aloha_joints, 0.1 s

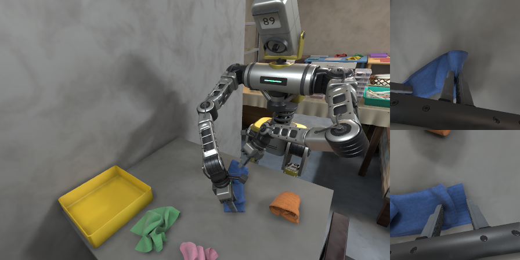R joints 68 0 -93 44 97 -71 -84, 480 39 21, -22 26 -94, 82 57 -4, 44. L joints 73 20 -117 125 25 -64 23, 300 -31 65, 35 -39 -85, -90 12 -42, 6. Torso joints 448. Base. Camera 943 330 637, -63 -63 -45, -68 73 -8
[1.275, 0.357, -2.034, 2.184, 0.441, -1.112, 0.395, 0.06, 1.183, -0.006, -1.619, 0.764, 1.689, -1.246, -1.469, 0.40, 0.448, 0.000, 0.000, 0.000]

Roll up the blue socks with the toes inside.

[1.275, 0.357, -2.034, 2.184, 0.441, -1.112, 0.394, 0.05, 1.180, -0.008, -1.619, 0.761, 1.688, -1.244, -1.472, 0.40, 0.448, 0.000, 0.000, 0.000]
